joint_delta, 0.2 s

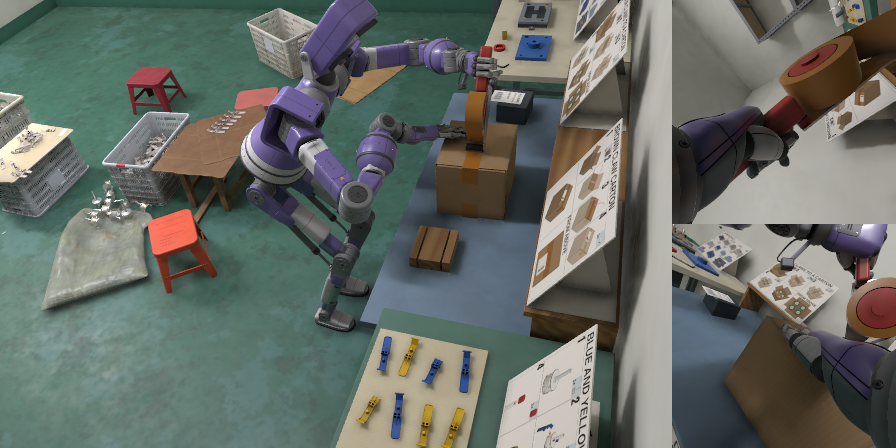R joints 95 39 -75 140 22 -79 65, 455 7 148, 31 17 -93, 82 45 36, 32, tips 55 104 74, 27 145 95, 4 156 99, -18 146 96. L joints 101 49 -58 110 -5 -10 12, 646 71 409, 98 -17 6, 18 89 -43, 0, tips 45 -74 96, 19 -35 104, 7 -32 72, -9 -27 73. Torso joints 339. Base. Camera 844 -1533 1326, -34 66 -67, 93 34 -14

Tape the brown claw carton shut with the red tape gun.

R502498499494511499497498t500500500i500499501m500496505r501498503 L387515607493466566503500t498487486i500502498m499496496r500499498 B500500500
